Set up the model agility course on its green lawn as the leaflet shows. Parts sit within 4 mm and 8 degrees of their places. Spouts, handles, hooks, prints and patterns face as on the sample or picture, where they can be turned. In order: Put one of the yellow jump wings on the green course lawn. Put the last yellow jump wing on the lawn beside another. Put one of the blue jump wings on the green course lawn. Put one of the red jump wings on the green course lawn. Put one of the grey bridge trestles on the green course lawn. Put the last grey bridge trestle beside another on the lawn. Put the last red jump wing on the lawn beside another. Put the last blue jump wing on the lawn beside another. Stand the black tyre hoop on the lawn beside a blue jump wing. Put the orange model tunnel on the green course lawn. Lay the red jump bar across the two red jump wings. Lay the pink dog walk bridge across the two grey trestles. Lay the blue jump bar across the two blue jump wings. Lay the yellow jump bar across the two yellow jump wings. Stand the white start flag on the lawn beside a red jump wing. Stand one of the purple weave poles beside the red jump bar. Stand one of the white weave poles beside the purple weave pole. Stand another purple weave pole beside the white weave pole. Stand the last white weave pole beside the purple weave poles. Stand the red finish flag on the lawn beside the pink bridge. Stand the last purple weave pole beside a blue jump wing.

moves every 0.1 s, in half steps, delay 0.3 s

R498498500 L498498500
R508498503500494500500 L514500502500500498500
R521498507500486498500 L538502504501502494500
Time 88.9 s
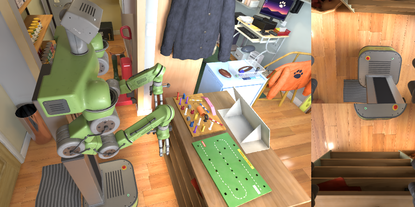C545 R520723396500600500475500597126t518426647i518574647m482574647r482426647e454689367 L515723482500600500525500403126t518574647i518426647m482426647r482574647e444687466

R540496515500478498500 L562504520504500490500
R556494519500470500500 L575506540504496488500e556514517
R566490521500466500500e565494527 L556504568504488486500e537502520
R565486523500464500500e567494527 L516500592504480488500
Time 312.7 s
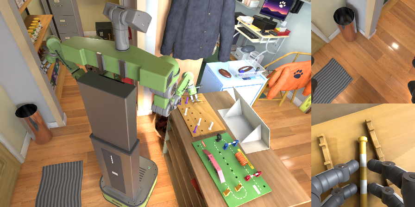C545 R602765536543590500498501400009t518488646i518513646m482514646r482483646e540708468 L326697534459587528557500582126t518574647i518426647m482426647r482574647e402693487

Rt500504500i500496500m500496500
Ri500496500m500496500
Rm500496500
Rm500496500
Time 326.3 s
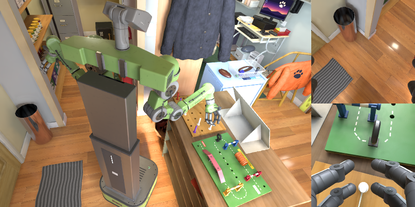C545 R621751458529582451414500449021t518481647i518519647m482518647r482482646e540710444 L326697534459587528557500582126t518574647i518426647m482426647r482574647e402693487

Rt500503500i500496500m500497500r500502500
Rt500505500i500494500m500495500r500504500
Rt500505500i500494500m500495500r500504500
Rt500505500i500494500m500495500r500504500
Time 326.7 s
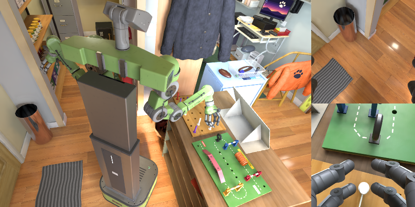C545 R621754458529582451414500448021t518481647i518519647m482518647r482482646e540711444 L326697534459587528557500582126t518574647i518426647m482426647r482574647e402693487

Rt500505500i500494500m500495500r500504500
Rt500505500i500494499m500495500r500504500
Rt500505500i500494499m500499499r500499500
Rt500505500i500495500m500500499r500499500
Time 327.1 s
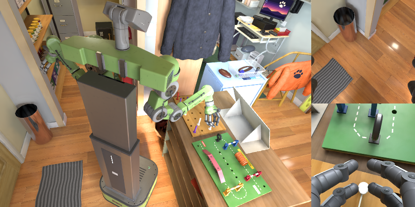C545 R621754458530582451414500448009t518487647i518512647m482513647r482486646e540711444 L326697534459587528557500582126t518574647i518426647m482426647r482574647e402693487

Rt500501499i500498499m500495498r500504499
Rt500504498i500493497m500490497r500510497
Rt500502498i500496497m500492498r500507498
hold
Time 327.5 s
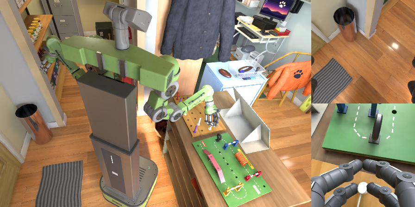C545 R621754458530582451414500448000t518493647i518507647m482512647r482486647e540711444 L326697534459587528557500582126t518574647i518426647m482426647r482574647e402693487

hold
hold
hold
R503500496
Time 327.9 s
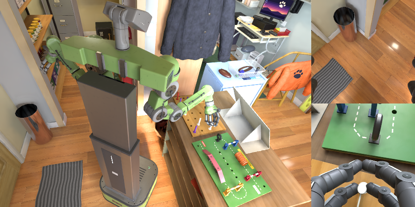C545 R621754458530582451414500448000t518493646i518506646m482510647r482487647e540711444 L326697534459587528557500582126t518574647i518426647m482426647r482574647e402693487

hold
hold
R500502498
hold
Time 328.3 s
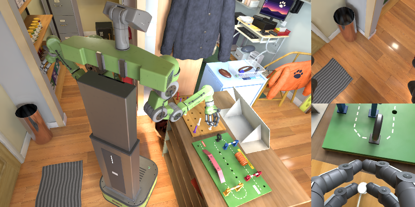C545 R621754457530582451414500448000t518493646i518506646m482510647r482487647e540711444 L326697534459587528557500582126t518574647i518426647m482426647r482574647e402693487

R500498498e500512500
R500482498
R501458496
R503428492
R506412485
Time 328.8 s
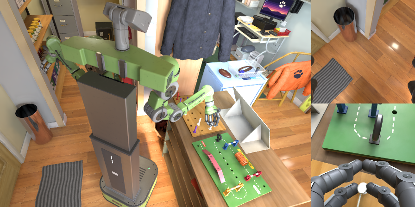C545 R621754457529582451414500448000t518493646i518506646m482510647r482487647e540712444 L326697534459587528557500582126t518574647i518426647m482426647r482574647e402694487

R515402470
R524406453
R537426433
R546446418498498500500
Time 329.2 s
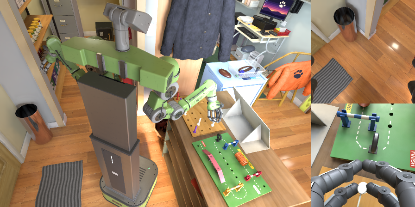C545 R622739456530582451415500448000t518493646i518506646m482510647r482487647e541708445 L326697534459587528557500582126t518574647i518426647m482426647r482574647e401694487

R551470407
R554490403
R554504401500498500500
R554510401
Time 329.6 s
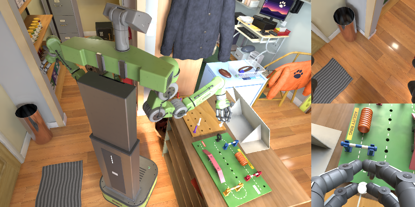C545 R630724441530582451415500447000t518493646i518506646m482510647r482487647e546701442 L326697534459587528557500582126t518574647i518426647m482426647r482574647e401694487

R554514401500498498500
R554514401
R552514403500498498500
R552514403498496498500
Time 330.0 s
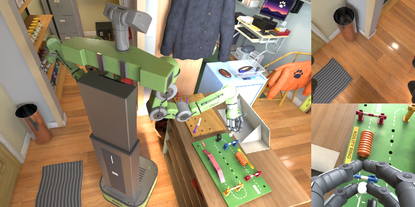C545 R642725421530582451415499447000t518493646i518506646m482510647r482487647e552702437 L326697534459587528557500582126t518574647i518426647m482426647r482574647e401694487

R554516401
R554514403500498498500
R554514403500498498500
R554514403
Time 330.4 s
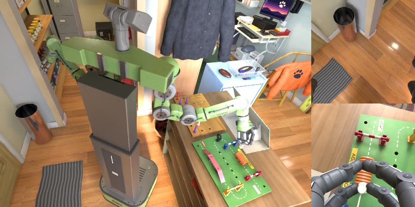C545 R653728401531582452416499445000t518493646i518506646m482510647r482487647e560702431 L327697534459587528557500582126t518574647i518426647m482426647r482574647e401694487

R554514403500496498500
R552514403
R552516403
R551520407500498498500
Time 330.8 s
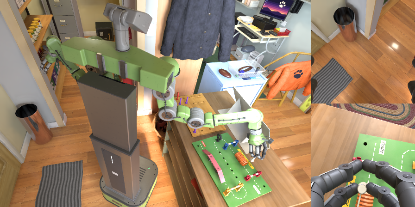C545 R665731380531582452417499445000t518493646i518506646m482510647r482487647e570699423 L327697534459587528557500582126t518574647i518426647m482426647r482574647e401694487

R547540418
R537562433
R522568461498498498500
R510556485
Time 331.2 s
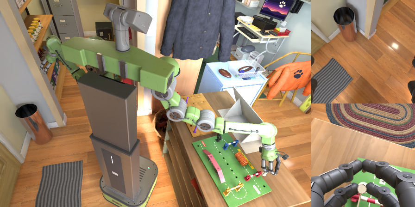C545 R676735360532582453417499444000t518493646i518506646m482510647r482487647e581692413 L327697534459587528557500582126t518574647i518426647m482426647r482574647e401694487

R500534498
R498512502
hold
hold
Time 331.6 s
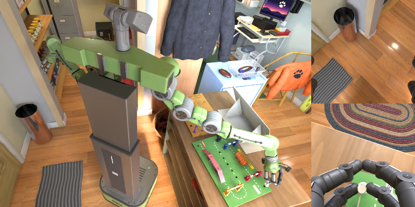C545 R680748352532582453418499443000t518493646i518506646m482510647r482487647e587687407 L327697533459587528557500582126t518574647i518426647m482426647r482574647e401694487

hold
hold
R498498502
R497498504
hold
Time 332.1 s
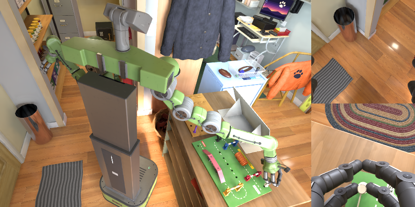C545 R680749353533582453418500443000t518493646i518506646m482510647r482487647e587688407 L327697534459587528557500582126t518574647i518426647m482426647r482574647e401694487

hold
hold
R498504500500498500500
R498510502500496500500
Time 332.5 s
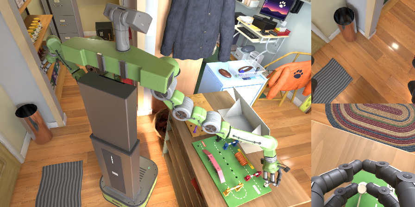C545 R680749353533582453418500443000t518493646i518506646m482510647r482487647e587688407 L327697534459587528557500582126t518574647i518426647m482426647r482574647e401694487

R498514502
R498512500
R498506500
hold
hold
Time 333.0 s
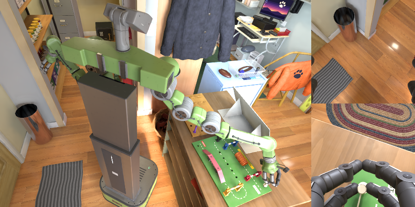C545 R680751353533582453419500441000t518493646i518506646m482510647r482487647e587689407 L327697534459587528557500582126t518574647i518426647m482426647r482574647e401694487

hold
Rm500494498
Rt500499499i500500499m500497498r500504498
Rt500494500i500507500m500503499r500499499
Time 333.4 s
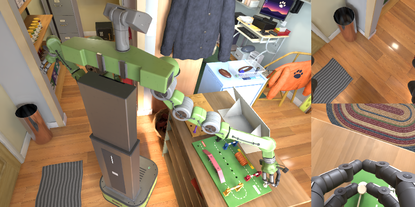C545 R680751353534582453419500441000t518493646i518506646m482510647r482487647e587689407 L327697534459587528557500582126t518574647i518426647m482426647r482574647e401694487

Rt500491501i500511501m500506500r500496500
Rt500492501m500506500
hold
R498494500
R498480500
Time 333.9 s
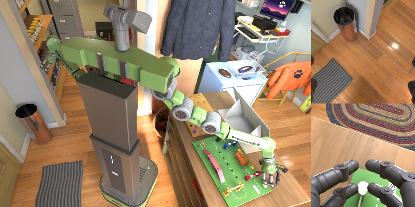C545 R680752353533582453419500441012t518486646i518513646m482514647r482485646e587689407 L327697534459587528557500582126t518574647i518426647m482426647r482574647e401694487

R500464500
R500454500
R500458500
R498476500
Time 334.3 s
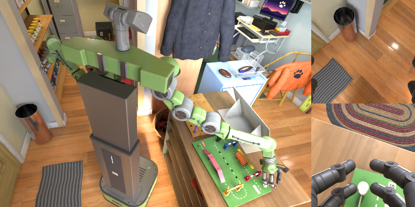C545 R680750353533582453419500441018t518483646i518517647m482517647r482483647e586689407 L327697534459587528557500582126t518574647i518426647m482426647r482574647e401694487

R498490500
hold
Rt500502500i500497500m500497500r500503500
Rt500505500i500495500m500495500r500505500
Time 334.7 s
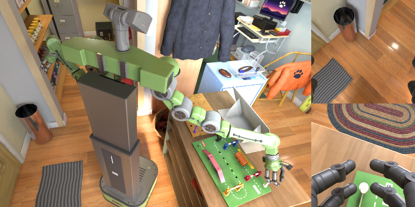C545 R680743353534582453419500441018t518483646i518517647m482517647r482483647e586688407 L327697534459587528557500582126t518574647i518426647m482426647r482574647e401694487

Ri500495500m500495500r500505500
Rt500505500i500495500m500495500r500506500
Rt500504500i500495500m500495500r500506500
Rt500504500i500495500m500495500r500506500
Rt500504500i500495500m500495500r500506500
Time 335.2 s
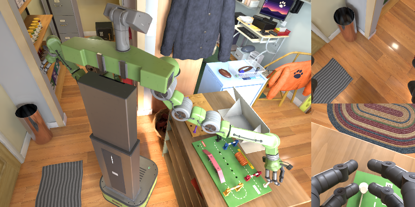C545 R680743353533582453419500441010t518487646i518513647m482514647r482487647e586688407 L327697534459587528557500582126t518574647i518426647m482426647r482574647e401694487

Rt500504500i500495500m500495500
R498500500t500501500i500498499m500498499r500503499
R498508500t500508496i500488494m500487494r500513493
R500518500t500511495i500484492m500483492r500517491
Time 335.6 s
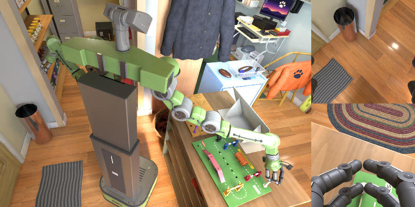C545 R680743353533582453419500441000t518492646i518507647m482508647r482493647e586688407 L327697534459587528557500582126t518574647i518426647m482426647r482574647e401694487

R500524498t500512494i500482491m500482491r500518490
R498528500t500504498i500493497m500493497r500507497
Rt500502499i500496498m500495498r500505498
R496516501t500502499
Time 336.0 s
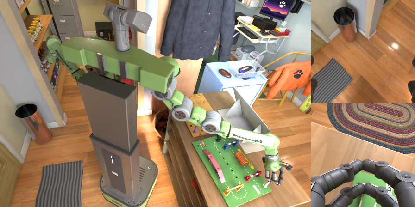C545 R680744353534582453419500441000t518494646i518505646m482506646r482495646e587688407 L327697534459587528557500582126t518574647i518426647m482426647r482574647e401694487

Ri500496498m500496498r500505498
Rt500502499r500505498
R498512502r500504498
R496496501
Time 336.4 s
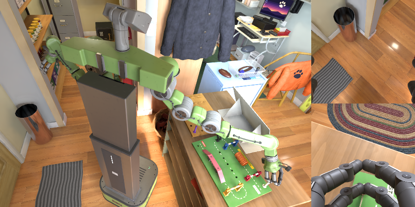C545 R681746353534581453419500441000t518493646i518506646m482507646r482495646e587688407 L326697534459587528557500582126t518574647i518426647m482426647r482574647e401694487

R495476503m500496498r500503498
R490450515t500499499i500501499m500501499r500499499
R480434535500498500500t500492500i500509500m500508500r500491500
R461454565t500488501i500514501m500513501r500486501
R450480587502498500500t500490501r500487501
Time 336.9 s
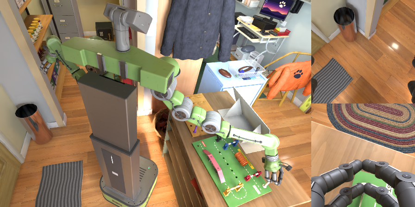C545 R680743353534582453419500441000t518493646i518506646m482507646r482494646e586688407 L327697534459587528557500582126t518574647i518426647m482426647r482574647e401694487

R444500598502498502500t500495500
R445502601501498504500i500502500m500502500r500497500
R446504599503498505500
R446506599504498503500r500501500
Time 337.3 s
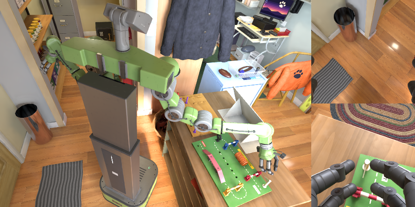C545 R672736368535582454420500440021t518481647i518518647m482519647r482481647e578694414 L327697534459587528557500582126t518574647i518426647m482426647r482574647e401694487

R446506599504496503500
R443504600t500501500m500499500
R443504600503498505500i500499500r500501500
R443504600503498505500
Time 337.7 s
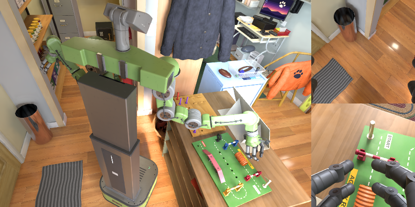C545 R661737388534583456421500438023t518481646i518519647m482520647r482480647e567702423 L327697534459587528557500582126t518574647i518426647m482426647r482574647e401694487

R446504599
R446506599502498502500
R446506599503496505500
R446504599
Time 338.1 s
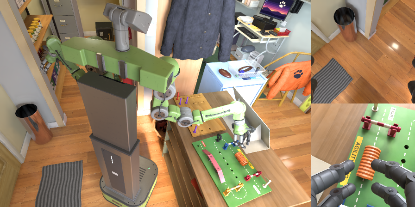C545 R649737409534585459423500437021t518481646i518518647m482519647r482481647e556706431 L327697534459587528557500582126t518574647i518426647m482426647r482574647e401694487

R446504599504498503500
R446506599504498503500
R446506599503498505500
R446504599503498505500
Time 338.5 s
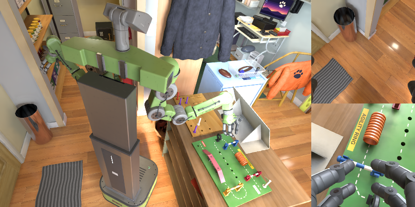C545 R638738430533585460424500435021t518482646i518518647m482519647r482481647e547708436 L326697534459587528557500582126t518574647i518426647m482426647r482574647e401694487

R446506599504498503500
R446506599504496503500
R446504597
R446504599502498502500
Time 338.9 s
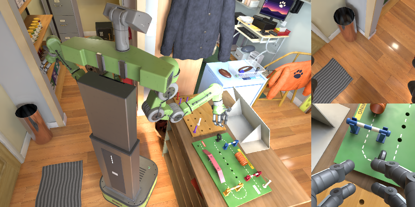C545 R627739450533587463425500434021t518482646i518518647m482519647r482481647e541708440 L326697534459587528557500582126t518574647i518426647m482426647r482574647e401694487

R446504597504498503500
R448504597503496505500
R448504597503496505500
R446504597
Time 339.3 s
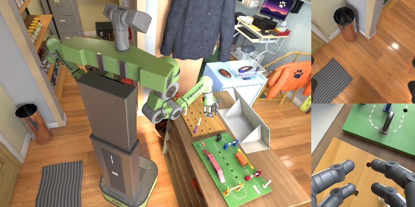C545 R615740471533587464426500432021t518482646i518518647m482519647r482481647e539707445 L326697534459587528557500582126t518574647i518426647m482426647r482574647e401694487

R446504597504498503500
R446504595504496503500
R446504595506496503500
R446504595
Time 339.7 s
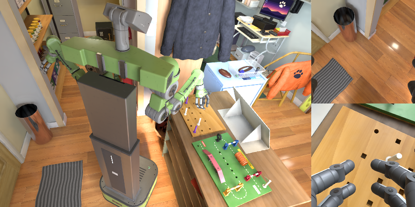C545 R604741492532589466428499431021t518482646i518518647m482519647r482481647e538704453 L326697534459587528557500582126t518574647i518426647m482426647r482574647e401694487

R448502597504498503500
R451506591504496503500
R463520567
R478532537
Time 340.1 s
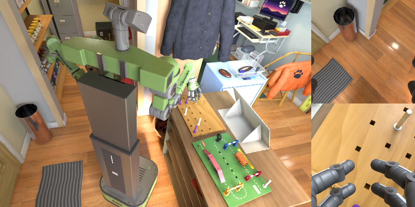C545 R592742513531590468429500430021t518482646i518518647m482519647r482481647e538702464 L326697534459587528557500582126t518574647i518426647m482426647r482574647e401694487

R492524513
hold
hold
hold
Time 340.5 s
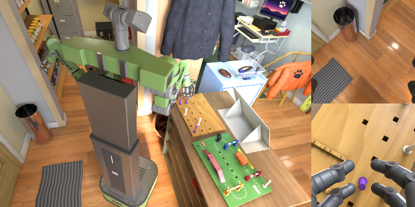C545 R585747526531590469430499428021t518482646i518518647m482519647r482481647e537701473 L326697534459587528557500582126t518574647i518426647m482426647r482574647e401694487

hold
hold
R503500496
R503500494
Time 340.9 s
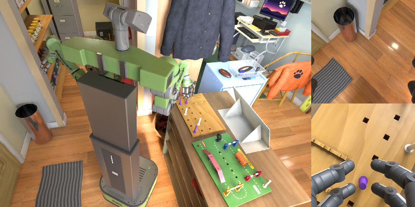C545 R585747526531590470430500428021t518482646i518518647m482519647r482481647e537702474 L326697534459587528557500582126t518574647i518426647m482426647r482574647e401694487

hold
hold
hold
hold
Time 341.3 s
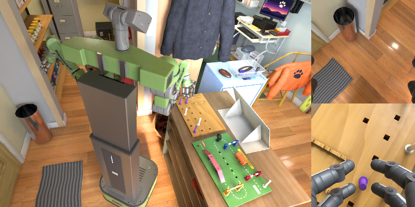C545 R586747525531590470430500428021t518482646i518518647m482519647r482481647e537702473 L326697534459587528557500582126t518574647i518426647m482426647r482574647e401694487

R502514500502500502500
R502530500
R502536498
R502534498
R500522498
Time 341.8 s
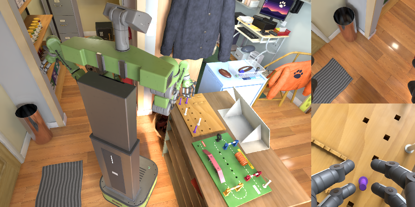C545 R586748525530591470430500428021t518482646i518518647m482519647r482481647e538702473 L326697534459587528557500582126t518574647i518426647m482426647r482574647e401694487

hold
hold
Rt500502500i500497500m500497500r500503500
Rt500504500i500495500m500495500r500505500
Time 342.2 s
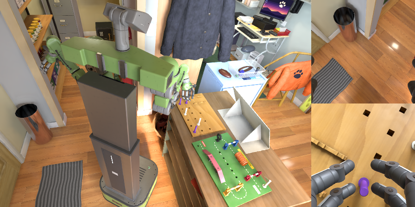C545 R586755526530591470430499428021t518482646i518518647m482519647r482481647e538706473 L326697534459587528557500582126t518574647i518426647m482426647r482574647e401694487

Rt500504500i500495500m500495500r500505500
Rt500504500i500494500m500495500r500505500
Rt500504500i500494500m500495500r500505500
Rt500504500i500494500m500495500r500505500
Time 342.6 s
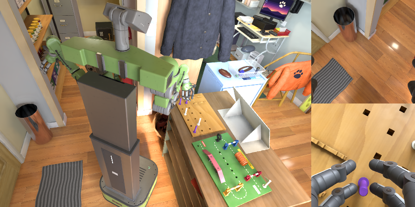C545 R586755526530591471430500428015t518484646i518515647m482516647r482484647e538706473 L326697534459587528557500582126t518574647i518426647m482426647r482574647e401694487

Rt500504501i500494500m500500499r500501500
Rt500504500i500495499m500500499r500500499
Rt500505500
Rt500502499i500497498m500496499r500506498
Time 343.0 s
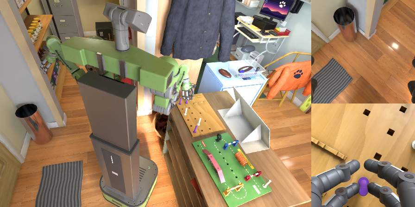C545 R586755526530591471430500428003t518489646i518508647m482512647r482487648e538706473 L326697534459587528557500582126t518574647i518426647m482426647r482574647e401694487

Rt500505497i500492496m500490497r500511496
Rt500502498i500495498m500494498r500508498
Rm500494498
Rr500506498
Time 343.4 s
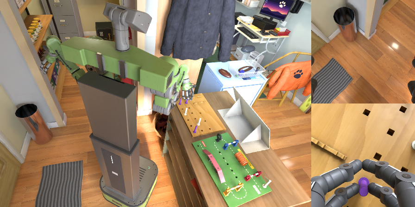C545 R586755526530591471430500428000t518492647i518506646m482513647r482488647e538706473 L326697534459587528557500582126t518574647i518426647m482426647r482574647e401694487

hold
R502496498t500503499
R502478498
R503458492
R512442474
